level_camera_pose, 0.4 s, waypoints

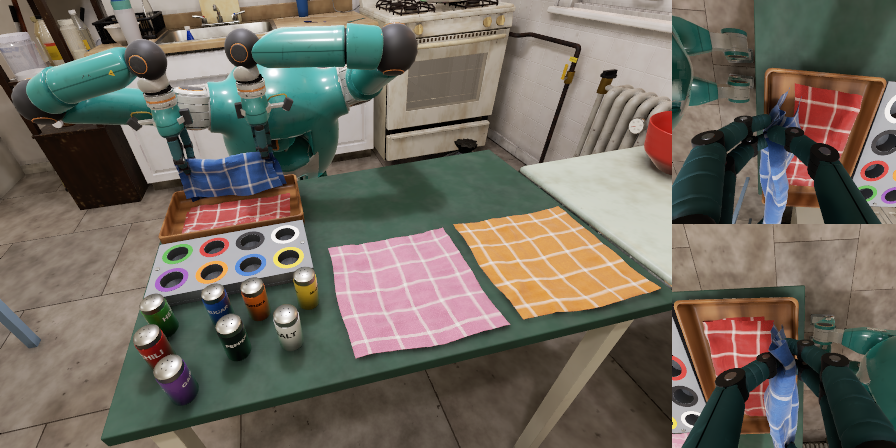R -376 372 725, 0 100 1, -21 -1 98, 0, tips 0 -6 146, 12 5 148, -12 5 147. L -192 370 751, 0 100 0, 22 0 -98, 0, tips 0 -9 140, 12 -21 145, -12 -18 147. Base. Camera 480, -4 61 79, 100 6 0
R406593431500600501479499598000t500500500i500500500m500500500 L452593438500600500522500402000t500500500i500500500m500500500 B500500500

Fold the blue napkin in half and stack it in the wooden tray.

R407597429499600506479493598000t500531479i500474485m500474485 L453597435498600505522505403000t500484487i500512496m500525489
